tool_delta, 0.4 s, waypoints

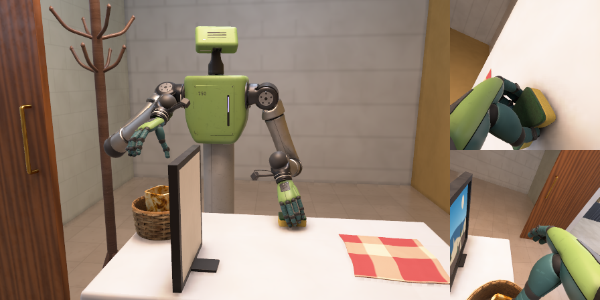R -231 230 1094, 11 93 -36, -54 -24 -80, 96, tips 15 -21 118, 21 115 119, 4 115 120, -12 116 116, -28 112 97. L 231 486 1176, 30 95 -3, 13 -1 99, 44, tips 16 -14 125, 21 -73 126, 4 -72 126, -13 -69 123, -28 -68 110. Camera 1305, 0 19 98, 100 1 0

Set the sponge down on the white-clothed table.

R500500500t500500500i500500500m500499500r500499500l500501499 L499500497500500500540t499517499i500477499m500477499r501472498l500472497
